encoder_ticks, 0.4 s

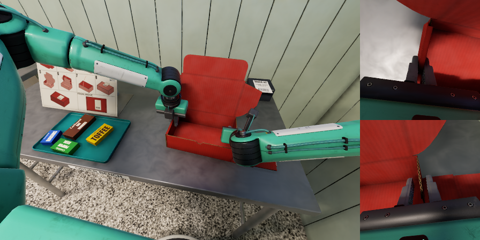R joints 95 33 -114 128 23 -86 109, 576 -112 51, 84 -3 -53, -2 -100 1, 25. L joints 116 32 -123 110 97 -63 70, 561 134 54, 15 0 -99, -4 -100 0, 9. Torso joints 483. Base. Head 12 44. Camera 134 17 498, 70 15 -70, 21 -98 0
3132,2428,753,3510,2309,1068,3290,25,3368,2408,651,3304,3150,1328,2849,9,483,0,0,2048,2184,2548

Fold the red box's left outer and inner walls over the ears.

3178,2459,811,3542,2465,1087,3238,19,3362,2406,650,3301,3152,1331,2853,5,484,0,0,2048,2184,2548
